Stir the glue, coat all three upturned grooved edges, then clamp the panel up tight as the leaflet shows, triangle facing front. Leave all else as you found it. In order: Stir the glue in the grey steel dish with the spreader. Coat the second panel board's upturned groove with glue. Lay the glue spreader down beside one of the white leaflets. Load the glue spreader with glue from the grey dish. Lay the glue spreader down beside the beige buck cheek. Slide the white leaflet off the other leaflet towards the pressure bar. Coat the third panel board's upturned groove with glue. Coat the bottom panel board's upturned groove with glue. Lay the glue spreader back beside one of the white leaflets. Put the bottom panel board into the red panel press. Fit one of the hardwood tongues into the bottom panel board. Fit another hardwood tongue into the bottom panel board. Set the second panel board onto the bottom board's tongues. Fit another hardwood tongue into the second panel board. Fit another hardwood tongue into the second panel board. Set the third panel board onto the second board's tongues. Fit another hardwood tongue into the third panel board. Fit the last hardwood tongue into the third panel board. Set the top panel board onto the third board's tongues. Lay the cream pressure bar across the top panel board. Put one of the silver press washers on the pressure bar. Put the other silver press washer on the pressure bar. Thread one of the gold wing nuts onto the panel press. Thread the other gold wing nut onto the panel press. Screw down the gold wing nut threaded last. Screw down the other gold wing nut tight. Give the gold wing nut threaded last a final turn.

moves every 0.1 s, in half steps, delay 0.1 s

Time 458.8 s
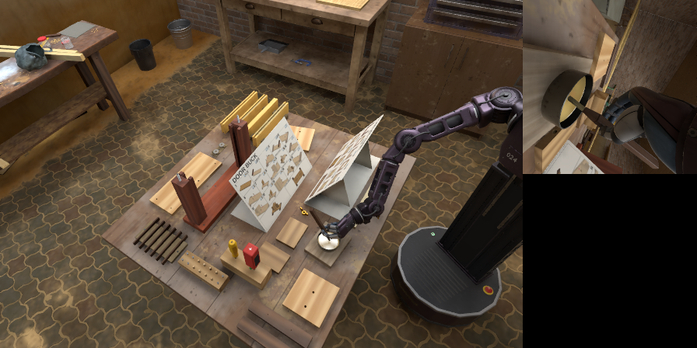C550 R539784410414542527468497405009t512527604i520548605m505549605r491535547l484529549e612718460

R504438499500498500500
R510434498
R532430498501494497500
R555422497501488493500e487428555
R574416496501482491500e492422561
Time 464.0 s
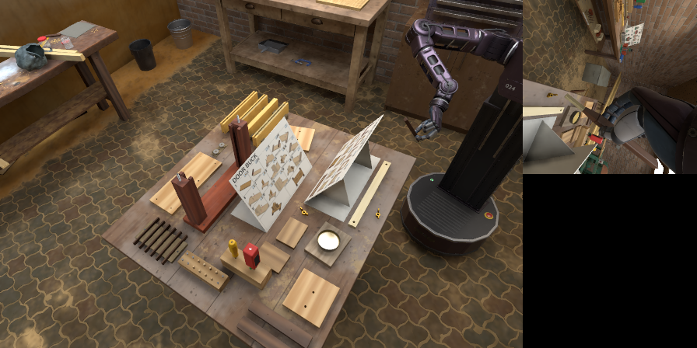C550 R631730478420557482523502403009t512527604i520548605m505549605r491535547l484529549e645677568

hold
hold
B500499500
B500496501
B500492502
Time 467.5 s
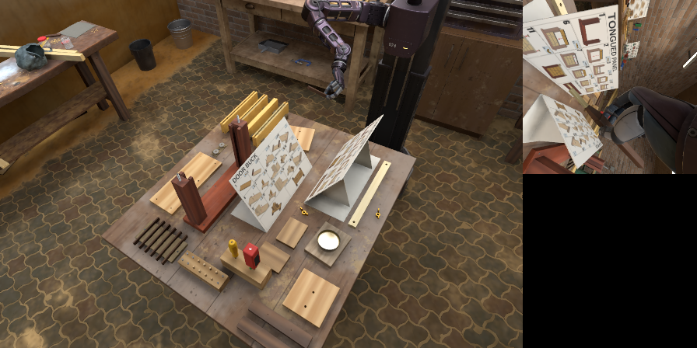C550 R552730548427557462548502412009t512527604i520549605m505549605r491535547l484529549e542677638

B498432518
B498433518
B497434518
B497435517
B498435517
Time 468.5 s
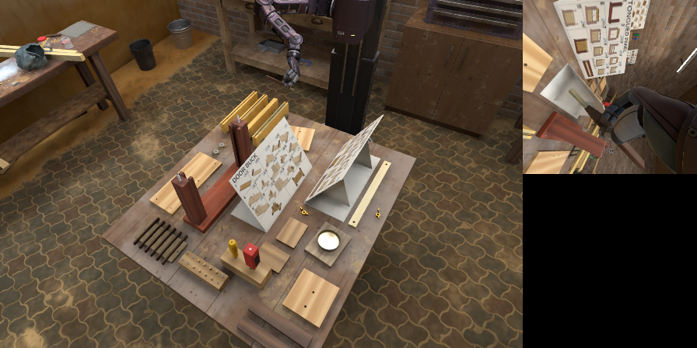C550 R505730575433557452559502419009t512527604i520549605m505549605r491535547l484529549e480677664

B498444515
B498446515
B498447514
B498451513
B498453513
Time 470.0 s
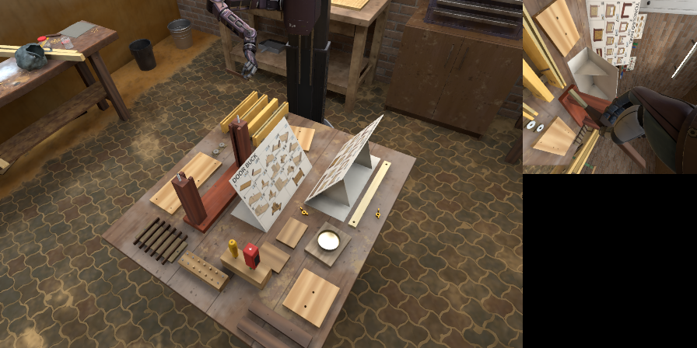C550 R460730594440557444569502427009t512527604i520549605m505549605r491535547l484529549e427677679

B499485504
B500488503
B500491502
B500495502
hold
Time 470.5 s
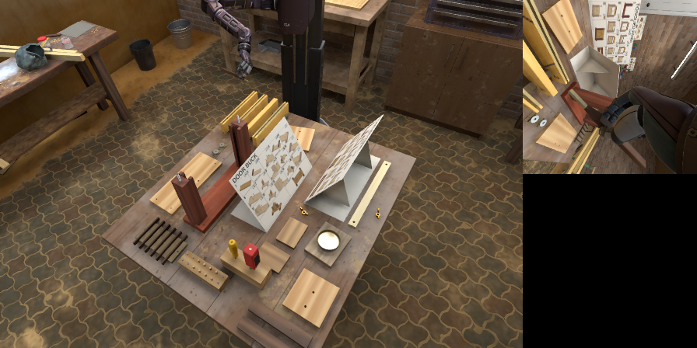C550 R455730596440557443570502428009t512527604i520549605m505549605r491535547l484529549e421677680

hold
hold
hold
hold
R518532529501498497500
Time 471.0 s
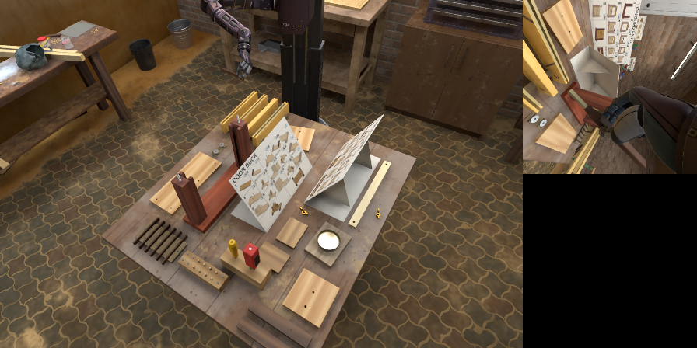C550 R455730596441557443570502428009t512527604i520548605m505549605r491535547l484529549e420677680

R536566557502496495500
R544584571501494493500
R544586573501494493500
R544584571501494493500
R545584570501494493500e494582517
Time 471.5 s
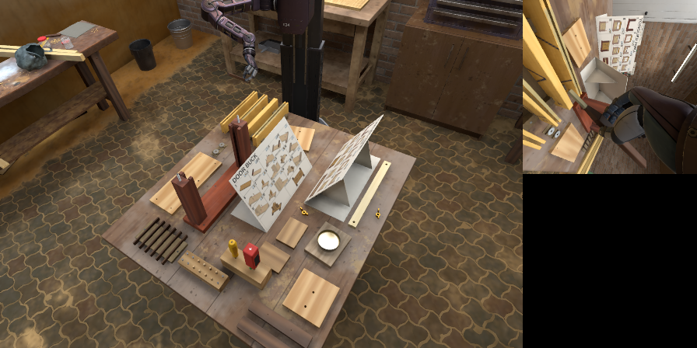C550 R463747610446561442573499431009t512527604i520548605m505549605r491535547l484529549e418692682

R544586571502494495500
R539586566502494495500
R529574545
R516560524501498497500e506554515
R507534506e503534514
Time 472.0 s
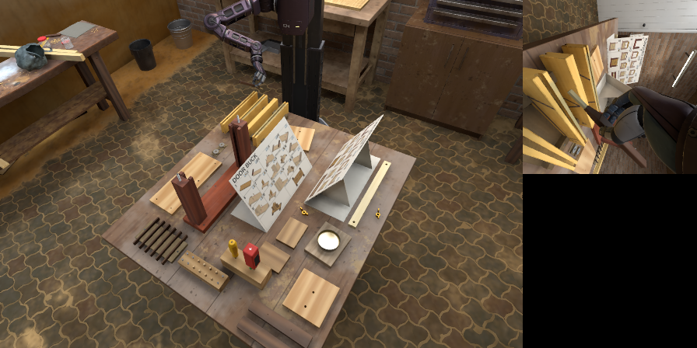C550 R472767625451564441575497434009t512527604i520548605m505549605r491535547l484529549e419710685

hold
R502500499
hold
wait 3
R500500500
hold
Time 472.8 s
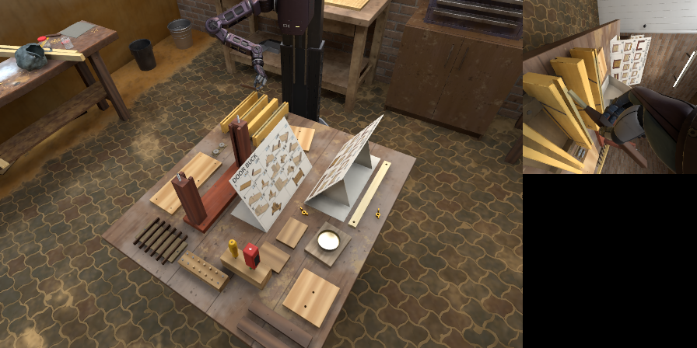C550 R472770625451564441575497434009t512527604i520548605m505549605r491535547l484529549e419712687

hold
hold
R504510499492500507500
R504522500486500514500
R507528501483500517500
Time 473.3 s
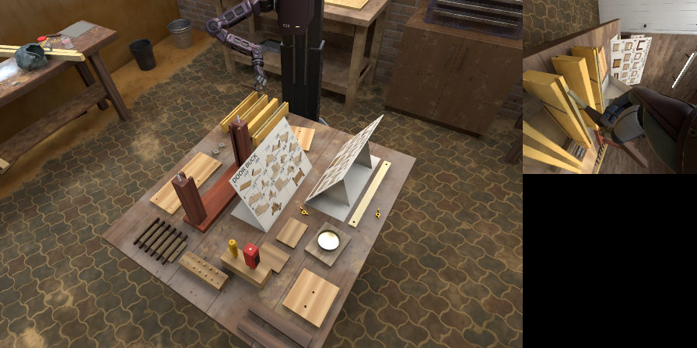C550 R472771625449561439575497434009t512527604i520548605m505549605r491535547l484529549e419713687

R502526495483500516500e514546507
R480516465487500512500
R453508432
R439500408
R437500402e497470477
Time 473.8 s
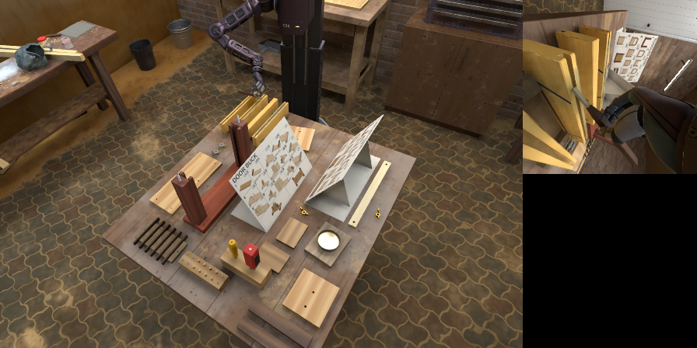C550 R464775613444549434575498434009t511527604i520548605m505549605r491535547l484529549e421718685

R438498404e502476473
R437498407e505478470
R439498408
R441498412
R444498415
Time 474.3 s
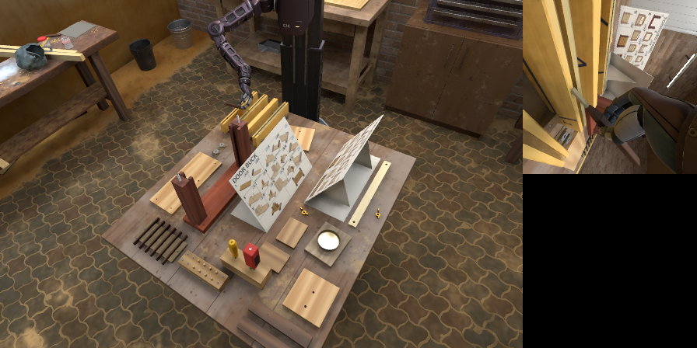C550 R450775592444550434576498435009t511527604i520548605m505549605r491535547l484529549e422714679

R448498419
R453498426
R455498432e526508462
R459498437
R464498441
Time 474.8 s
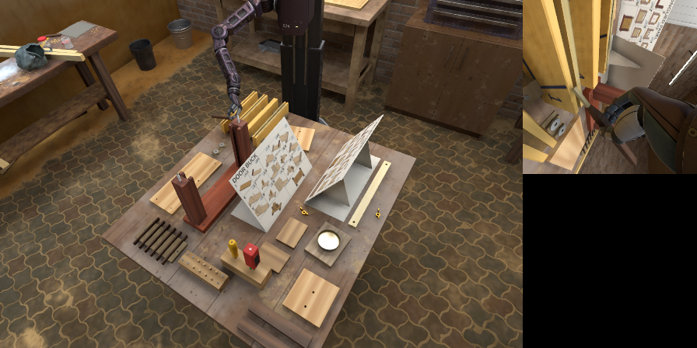C550 R437775572444550434576497435009t511527604i520548605m505549605r491535547l484529549e428715670

R475498458
R487498479
R512498513
R531498544
R542498561
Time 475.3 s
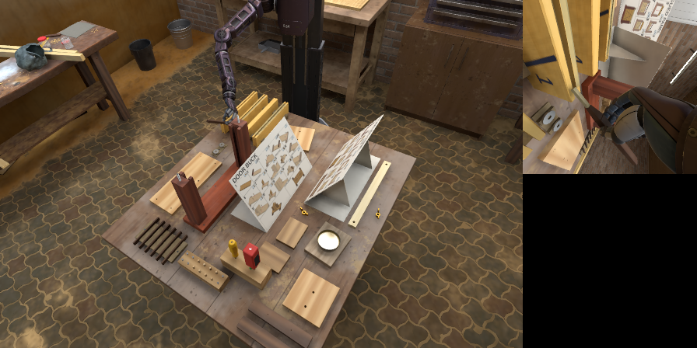C550 R433776567444550434576498435008t511528604i520548605m505549605r491535547l484529549e432718666

R543498565
R544500562
R544500560e481488527
R544500560e483490526
R542498561e484494526
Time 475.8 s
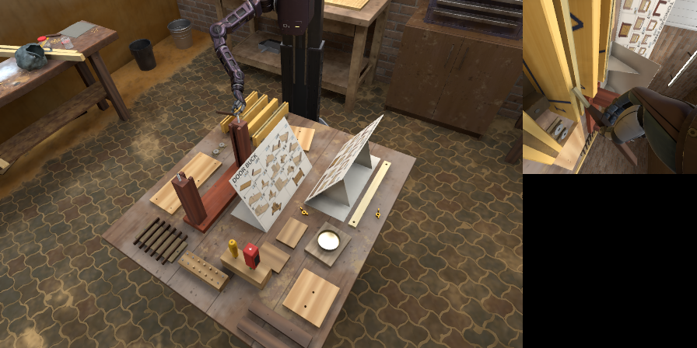C550 R444775582444550434576497435008t511528604i520548605m505549605r491535547l484529549e425714674

R542500561e486500525
R544500560e488502524
R544500560e490504523
R544500560
R544500560
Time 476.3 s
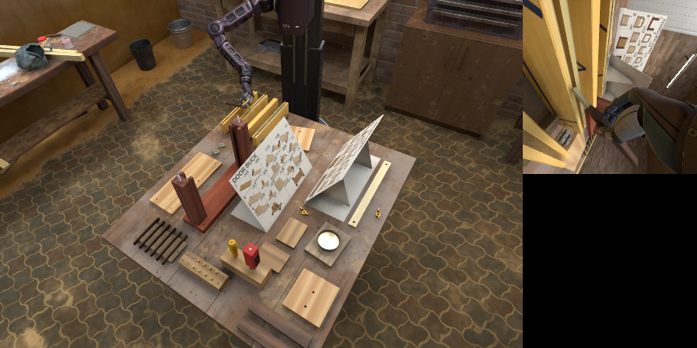C550 R455775599444550434576497435008t511528604i520548605m505549605r491535547l484529549e422714681

R544500560
R542500561
R541500559e499512513
R543498558e500512511
R543498558e502516510
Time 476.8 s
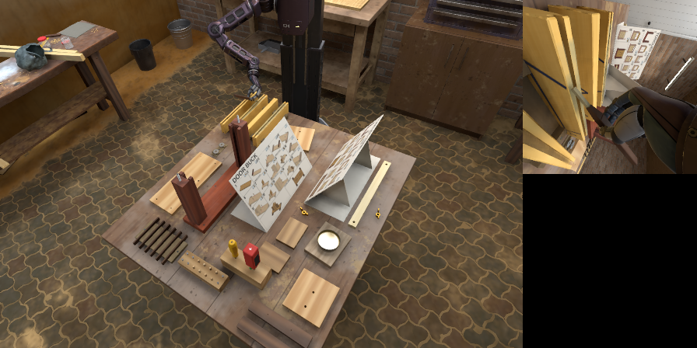C550 R464775613444550434576497435009t511527604i520548605m505549605r491535547l484529549e421717685

R544500560e503522512
R540500557e505528517
R528500536e504522516
R512500514
hold
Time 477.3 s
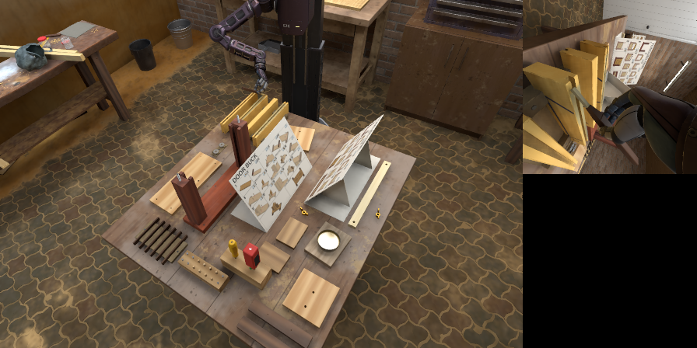C550 R472775625444550434576497435009t511527605i520548605m505549605r491535547l484529549e422722688

hold
hold
R475500465
R449500428
R434500406e493464481
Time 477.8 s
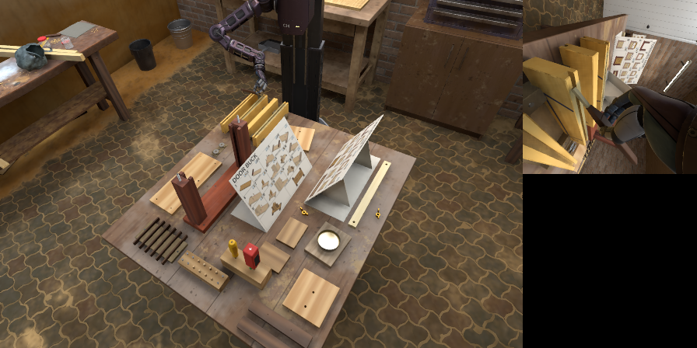C550 R469775621444550434576497435009t511527605i520548605m505549605r491535547l484529549e422722688

R435500403e497468475
R438498404e501474471
R439498406e506484472
R442496409e510490470
R441498412e513492467
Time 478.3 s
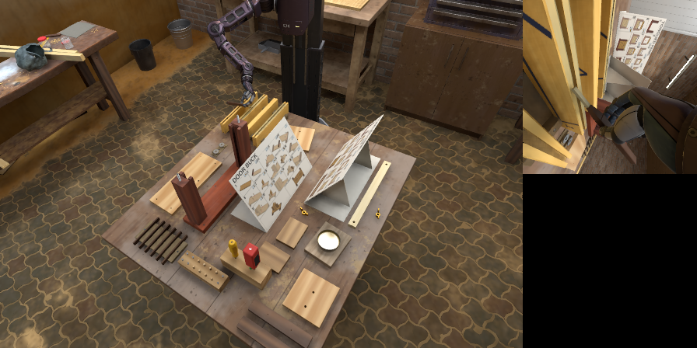C550 R451776594444550434576498434009t511527604i520548605m505549605r491535547l484529549e422715680

R444498415e517496463
R448498419
R451498427
R455498432
R459498437
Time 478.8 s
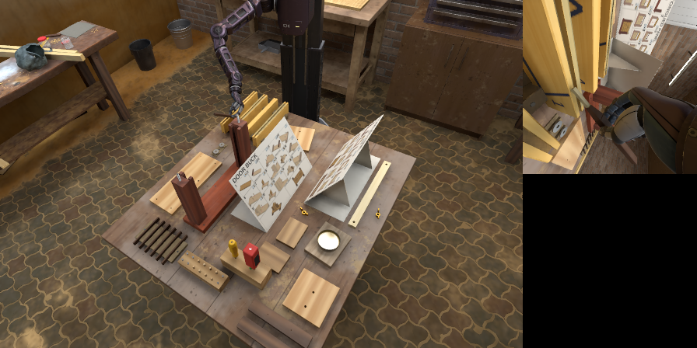C550 R439776576444550434576497435009t511527604i520548605m505549605r491535547l484529549e426715673

R463500440
R474500457
R488500481
R512498514
R531498544
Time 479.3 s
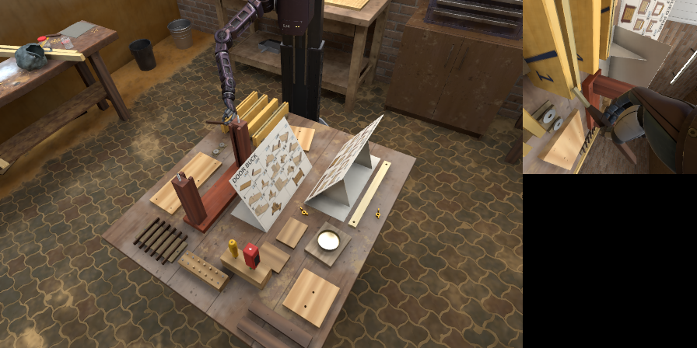C550 R432776565444550434576497435009t511527604i520548605m505549605r491535547l484529549e432719666

R542498561e469474530
R543500565e473478528
R544498560
R544500560
R544500560
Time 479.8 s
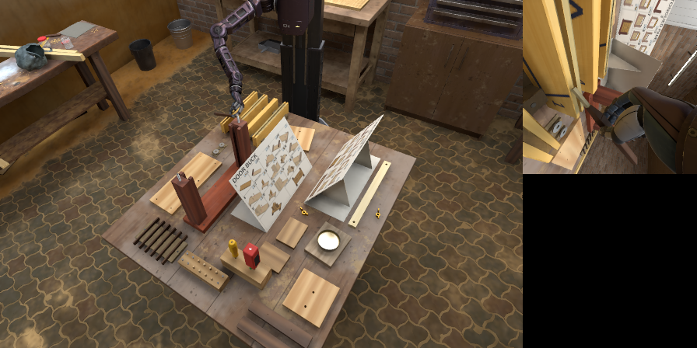C550 R441775580444550434575497434009t511527604i520548605m505549605r491535547l484529549e426714673

R544500560
R544498560
R542498561e488500524
R544500560e491502521
R544500560e491502521
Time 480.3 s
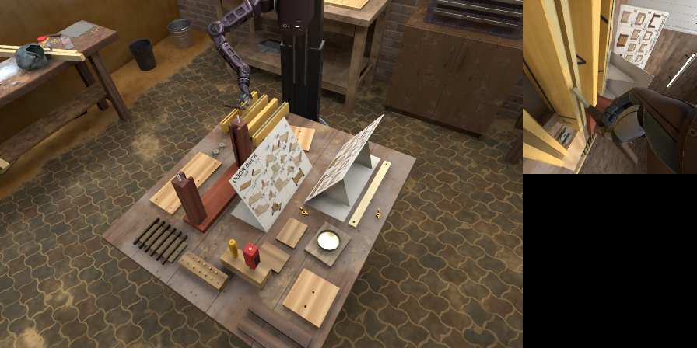C550 R451775595444550434576497434009t511527604i520548605m505549605r491535547l484529549e422714680

R544500560e493506520
R542500561
R541500559
R544500560
R544500560
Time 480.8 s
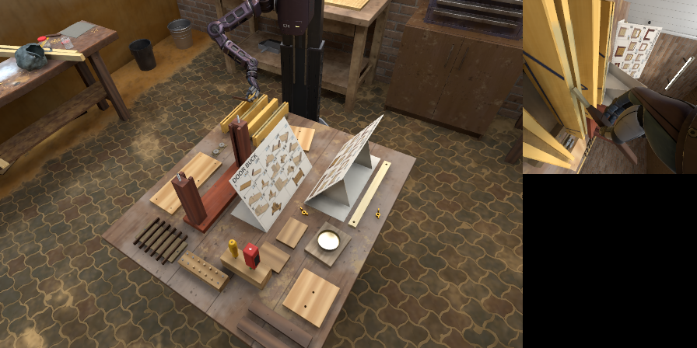C550 R463775611444550434576497435009t511527604i520548605m505549605r491535547l484529549e421717685

R544500560e501516513
R543500558e503516507
R541500555
R528500536
hold
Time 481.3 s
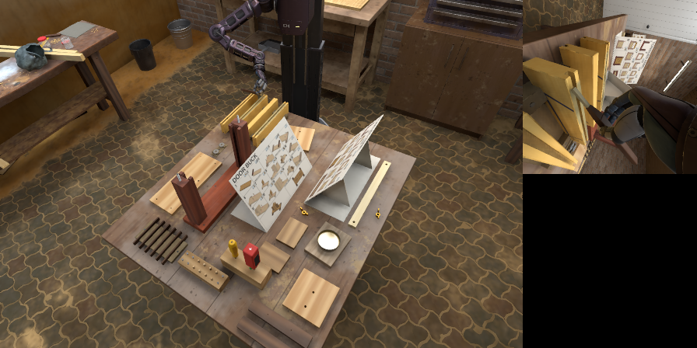C550 R472775625444550434576497435009t511527604i520548605m505549605r491535547l484529549e422722688

R503500501
hold
hold
R504500494500498500500
R504500488500496500500
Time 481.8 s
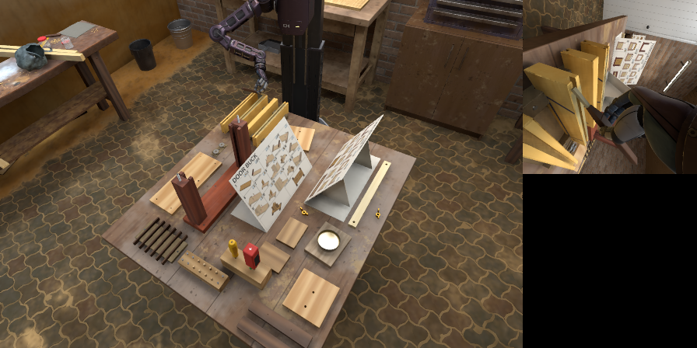C550 R472775625444550434576497435009t511527604i520548605m505549605r491535547l484529549e422722688

R505500485500494500500
R505498485
R507498484500496500500
R505500485500496500500
R499506487500496500500
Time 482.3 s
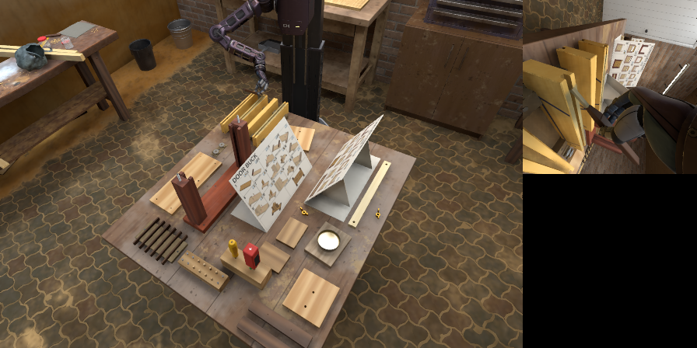C550 R473775621447550431578497438009t511527604i520548605m505549605r491535547l484529549e422721686

R494510490
R490510491
R486510486
R470506458e496484491
R452504429e497476482
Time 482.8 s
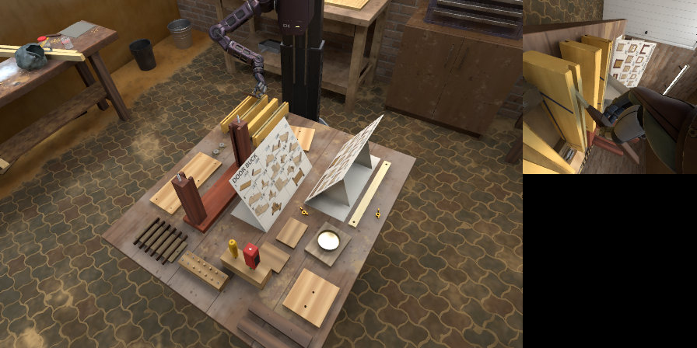C550 R470778618448550431579497439009t511527604i520548605m505549605r491535547l484529549e422721686

R440500410e499472477
R437500407e503478475
R439496408e506482472
R440498410e510490470
R443498413e513496469
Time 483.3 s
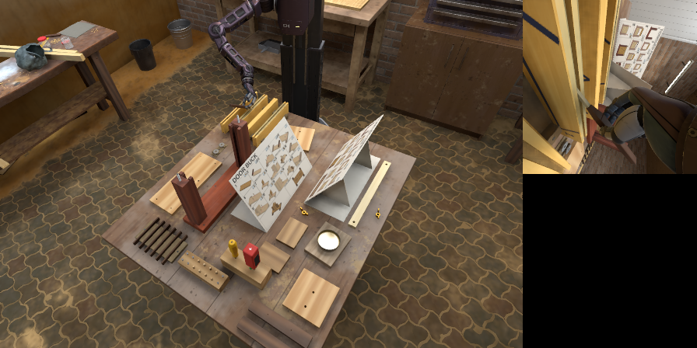C550 R455778596448550431579497439009t511527604i520548605m505549605r491535547l484529549e422716680

R445498417e517500467
R450498423
R452498429
R459498437
R465498445
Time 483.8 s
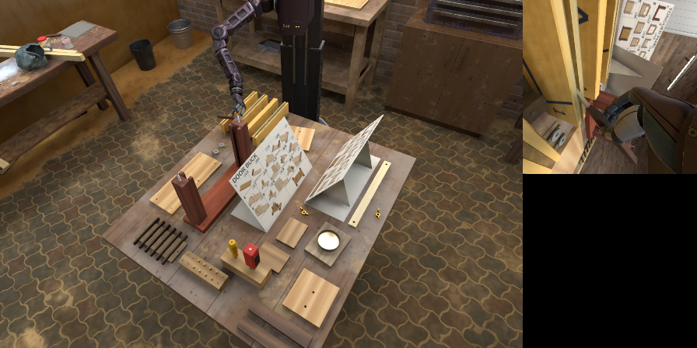C550 R441778575448550431579497439009t511527604i520548605m505549605r491535547l484529549e427716672

R469498450
R471498454
R478498466
R489498483
R509498512
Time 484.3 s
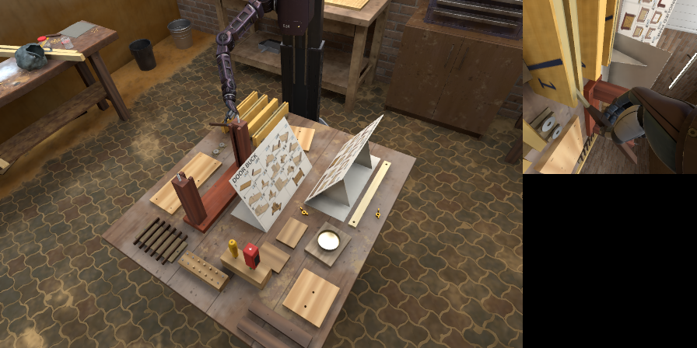C550 R434778564448550431579497439009t511527604i520548605m505549605r491535547l484529549e434723666

R528496538
R538498556e467462520
R539500560
R541500559
R541500559
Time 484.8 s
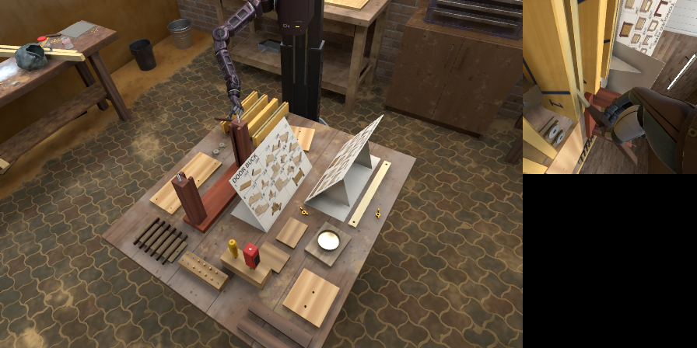C550 R442778576448550431579497438009t511527604i520548605m505549605r491535547l484529549e428716671

R544500560
R544500562
R544498562e486494523
R544498562e487492520
R544498562
